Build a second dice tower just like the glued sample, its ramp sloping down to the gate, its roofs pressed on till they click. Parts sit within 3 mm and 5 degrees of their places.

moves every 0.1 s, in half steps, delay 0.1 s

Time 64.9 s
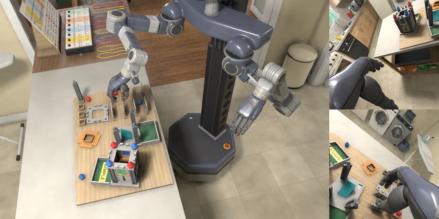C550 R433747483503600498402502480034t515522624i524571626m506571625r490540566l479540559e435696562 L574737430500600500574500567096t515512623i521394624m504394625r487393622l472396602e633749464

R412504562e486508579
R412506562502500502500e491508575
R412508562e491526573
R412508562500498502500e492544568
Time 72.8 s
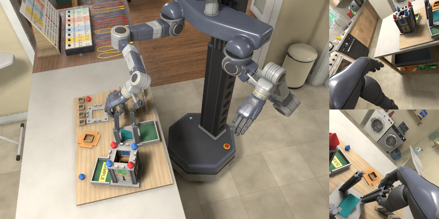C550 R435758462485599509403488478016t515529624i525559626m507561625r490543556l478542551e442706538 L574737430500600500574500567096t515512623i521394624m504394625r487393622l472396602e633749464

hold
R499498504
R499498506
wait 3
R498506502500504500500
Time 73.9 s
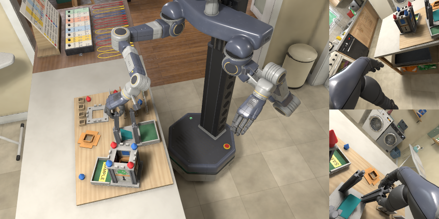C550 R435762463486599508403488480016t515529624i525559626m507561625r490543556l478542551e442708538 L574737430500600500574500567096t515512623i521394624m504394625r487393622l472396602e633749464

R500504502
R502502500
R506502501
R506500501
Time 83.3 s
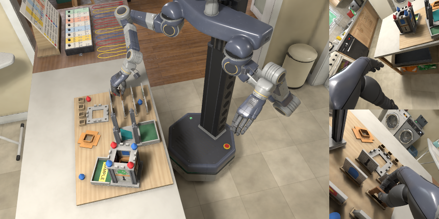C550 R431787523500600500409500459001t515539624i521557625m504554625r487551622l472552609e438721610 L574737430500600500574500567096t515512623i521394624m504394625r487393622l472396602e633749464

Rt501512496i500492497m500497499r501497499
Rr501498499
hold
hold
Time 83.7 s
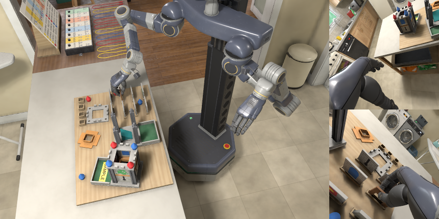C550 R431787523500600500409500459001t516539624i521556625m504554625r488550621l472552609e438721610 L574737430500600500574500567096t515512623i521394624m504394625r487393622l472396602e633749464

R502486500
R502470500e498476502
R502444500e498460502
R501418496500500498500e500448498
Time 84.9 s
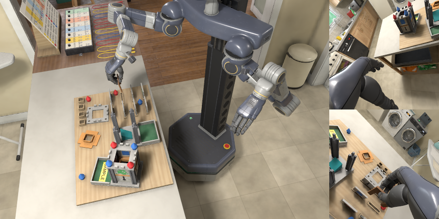C550 R437745501512599505409513461001t516539624i521556625m504554625r488550621l472552609e432702583 L574737430500600500574500567096t515512623i521394624m504394625r487393622l472396602e633749464

R529474403504504486500e507480388
R529482401504504486500
R529488401504502484500
R527492401504502484500
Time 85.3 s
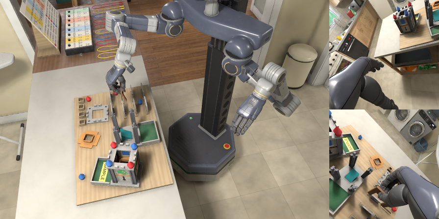C550 R445740476525596509410527465001t516539624i521556625m504554625r488550621l472552609e435700558 L574737430500600500574500567096t515512623i521394624m504394625r487393622l472396602e633749464

R524496407504504486500e537496402
R523500414502504488500
R520502432501502490500
R516508450501502492500t500513495m500498499r500499500
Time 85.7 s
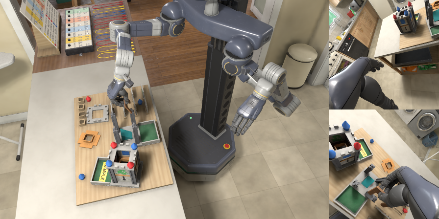C550 R450740459533594512412535467001t516539624i521556625m504554625r488550621l472552609e443700539 L574737430500600500574500567096t515512623i521394624m504394625r487393622l472396602e633749464

R507512469
R502512486498500498500
R500506498
Rt500512496r500497499
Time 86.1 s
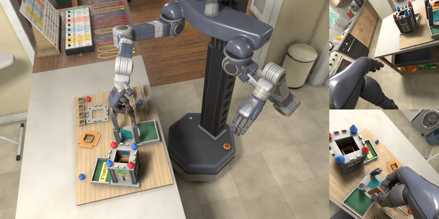C550 R451743454536593512413538468001t515539624i521556625m504554625r487551622l472552609e446702534 L574737430500600500574500567096t515512623i521394624m504394625r487393622l472396602e633749464

hold
hold
R501504504500498502500
R501512504499496504500
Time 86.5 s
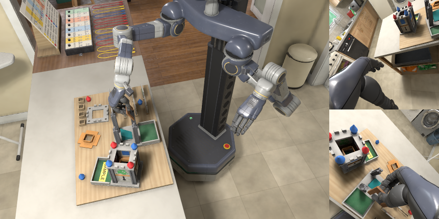C550 R451743454535593512413537467001t515539624i521556625m504554625r487550622l472552609e446702534 L574737430500600500574500567096t515512623i521394624m504394625r487393622l472396602e633749464

R501518504497494504500
R501520504498494502500
R499518504
R500512502
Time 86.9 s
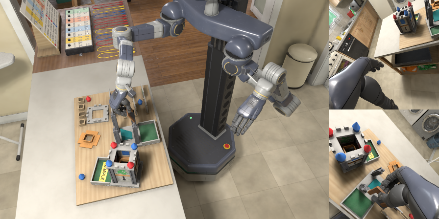C550 R451748455533594512414535464001t515539624i521556625m504554625r487550622l472552609e445704535 L574737430500600500574500567096t515512623i521394624m504394625r487393622l472396602e633749464

R500508502500502500500
R497506504500506500500
R496504501
R496504497t499513496m500499500r501497499
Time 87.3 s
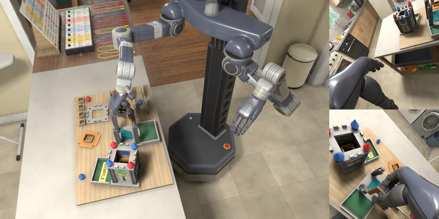C550 R450749454533594511413535466001t515539624i521556625m504554625r487550622l472552609e445705535 L574737430500600500574500567096t515512623i521394624m504394625r487393622l472396602e633749464

R502504498497496504500e502492498
R506502501495492509500e497492506
R511498508493494517500
R519496511490498525500
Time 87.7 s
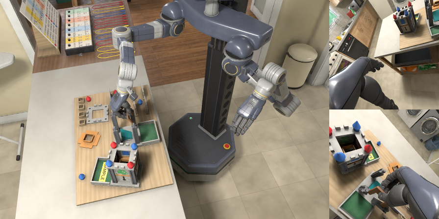C550 R451750454526596509412528462002t515539625i521556625m504554625r487550622l472552609e444704536 L574737430500600500574500567096t515512623i521394624m504394625r487393622l472396602e633749464

R520496513490500529500
R521496511492500529500
R521498509492500529500
R519500507494500527500
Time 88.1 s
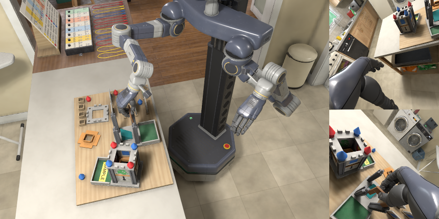C550 R456750456502600502408502460002t515539625i521556625m504554625r487550622l472552609e444701537 L574737430500600500574500567096t515512623i521394624m504394625r487393622l472396602e633749464

R511500506496500516500
hold
R499500504500500500500
hold
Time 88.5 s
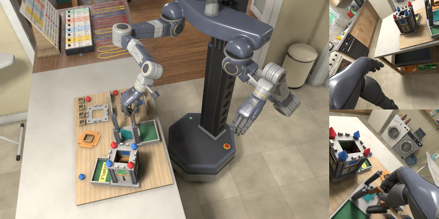C550 R456750456497600501408497460002t515539625i521556625m504554625r487550622l472552609e445700536 L574737430500600500574500567096t515512623i521394624m504394625r487393622l472396602e633749464

hold
hold
R501510504
R501522504e501506496
R500540502e498514498
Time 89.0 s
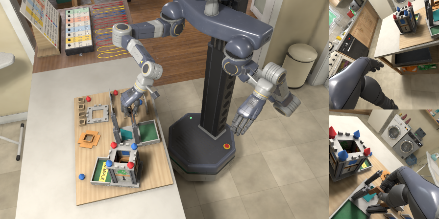C550 R456752456497600501408498460002t515539625i521556625m504554625r487550622l472552609e445701536 L574737430500600500574500567096t515512623i521394624m504394625r487393622l472396602e633749464

R500554502e499524494
R499562504e496530497
R499562504
R500562502500498498500
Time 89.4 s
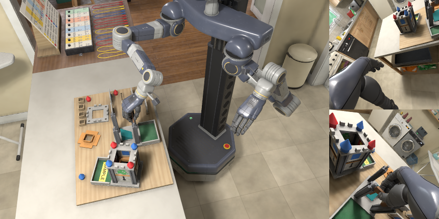C550 R456766456497600501408498460002t515539625i521556625m504554625r487550622l472552609e444707535 L574737430500600500574500567096t515512623i521394624m504394625r487393622l472396602e633749464

R500560502
R499554504
R499546504e503518494
R500534502
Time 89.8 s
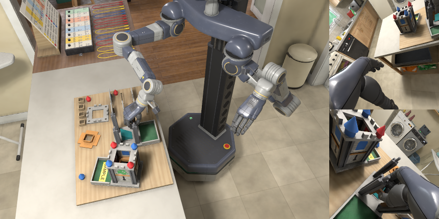C550 R456777456498600501409499459002t515539625i521556625m504554625r487550622l472552609e444714534 L574737430500600500574500567096t515512623i521394624m504394625r487393622l472396602e633749464

R500522502
R501514504
R501512504t500509496i499494498
Rt500503499i500498499m500499500r500499499
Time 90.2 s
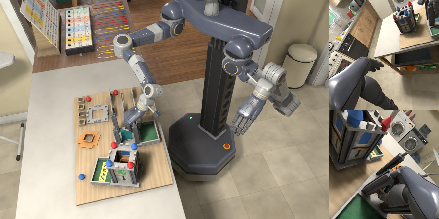C550 R456782456498600501409499459002t515539625i521556625m504554625r487550622l472552609e444716534 L574737430500600500574500567096t515512623i521394624m504394625r487393622l472396602e633749464

R500500502t500499500i500501500m500501500r500501500l500501500
Rt500498500i500502500m500503500r500503500l500503500
Rt500497500i500503500m500504500r500504500l500504500
Rt500496500i500504500m500505500r500505500l500505500
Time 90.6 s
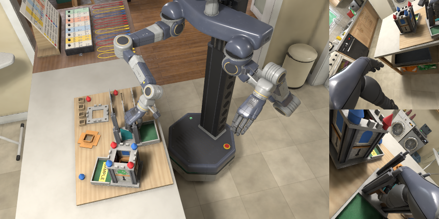C550 R456782456498600501409499459007t515536625i521559625m504557625r487553622l472555609e444716534 L574737430500600500574500567096t515512623i521394624m504394625r487393622l472396602e633749464

Rt500495500i500505500m500505500r500509500l500506500
Ri500502500m500504500r500509500l500507500
Rr500506500l500507500
hold
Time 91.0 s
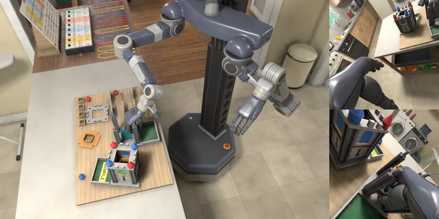C550 R456782456498600501409499459016t515532625i521563625m504562625r487562622l472562609e444716534 L574737430500600500574500567096t515512623i521394624m504394625r487393622l472396602e633749464

Rl500502500
hold
hold
R500486502t500498500i500502500m500502500r500502500l500502500
R500468502
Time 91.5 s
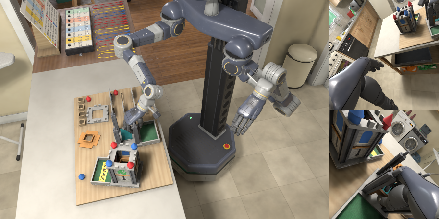C550 R456782456498600501409499459016t515531625i521562625m504562625r487563622l472565609e444716534 L574737430500600500574500567096t515512623i521394624m504394625r487393622l472396602e633749464

R499440504
R501416504e499458504
R501402506e501446506
R502400512e500446510
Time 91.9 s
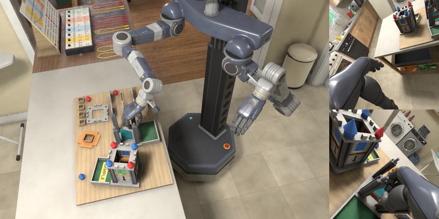C550 R456765456498600501409498460020t515529625i521564625m504564625r487565622l472567609e444707536 L574737430500600500574500567096t515512623i521394624m504394625r487393622l472396602e633749464

R507416531e495454521
R514440557500502498500
R518474582500504498500
R522502598498504500500
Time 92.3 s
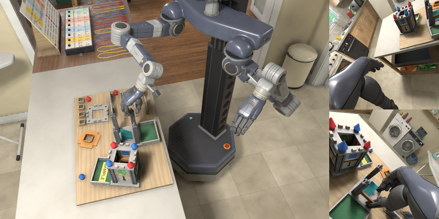C550 R459752467498600501408499461020t515529625i521564625m504564625r487565622l472567609e441700543 L574737430500600500574500567096t515512623i521394624m504394625r487393622l472396602e633749464

R523524603498504498500e473502557
R523538601500504498500
R522550598502504498500
R521558590500504498500
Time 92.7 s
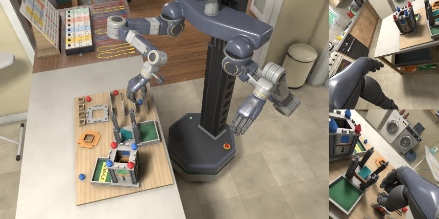C550 R463757486499600500407499463020t515529625i521564625m504564625r487565622l472567609e435702555 L574737430500600500574500567096t515512623i521394624m504394625r487393622l472396602e633749464

R519566578e487530530
R515572561e491530519
R510566540e497532506
R507556523500502498500e498532502
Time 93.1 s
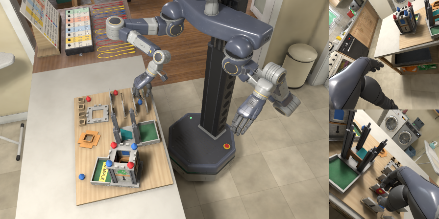C550 R467774502500600500407499464020t515529625i521564625m504564625r487565622l472567609e433709560 L574737430500600500574500567096t515512623i521394624m504394625r487393622l472396602e633749464

R502538510e498518500
R501522504e501508496
R499510504e503504496
Re500506498
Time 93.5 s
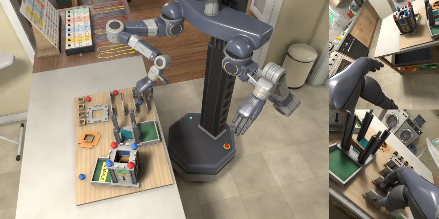C550 R467780503500600500406500465020t515529625i521564625m504564625r487565622l472567609e433712559 L574737430500600500574500567096t515512623i521394624m504394625r487393622l472396602e633749464

hold
R502500502
hold
R500508502
R500516502
